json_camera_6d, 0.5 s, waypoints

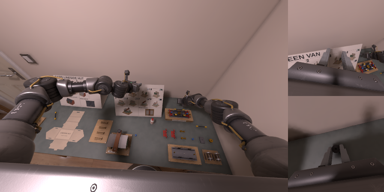R 366 61 968, 6 11 99, 99 8 -7, 24. L -47 -90 698, 40 -26 88, 89 35 -30, 36. Base. Camera 805, 0 -65 -76
{"right": {"position": [0.366, 0.061, 0.968], "rotation": [0.083, -0.991, 0.107, 0.995, 0.077, -0.066], "gripper": 0.024}, "left": {"position": [-0.047, -0.090, 0.698], "rotation": [0.226, -0.900, -0.373, 0.888, 0.348, -0.301], "gripper": 0.036}, "base": [0.000, 0.000, 0.000]}

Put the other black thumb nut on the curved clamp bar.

{"right": {"position": [0.295, -0.028, 0.833], "rotation": [-0.028, -0.993, 0.110, 0.999, -0.026, 0.019], "gripper": 0.000}, "left": {"position": [-0.045, -0.090, 0.697], "rotation": [0.227, -0.900, -0.373, 0.888, 0.348, -0.300], "gripper": 0.036}, "base": [0.000, 0.000, 0.000]}
